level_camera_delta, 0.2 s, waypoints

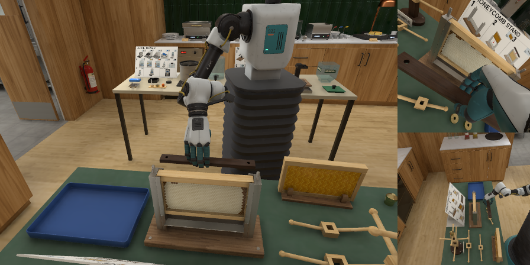R 15 433 575, 8 100 -2, -6 -1 -100, 26, tips 15 25 124, 20 66 126, 4 66 125, -12 65 121, -27 62 109. Base. Camera 599, -1 50 87, 100 2 0

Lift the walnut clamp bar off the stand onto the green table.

R501546529500499499485t501528490i500483495m501492497r500496499l500500500 B500500500
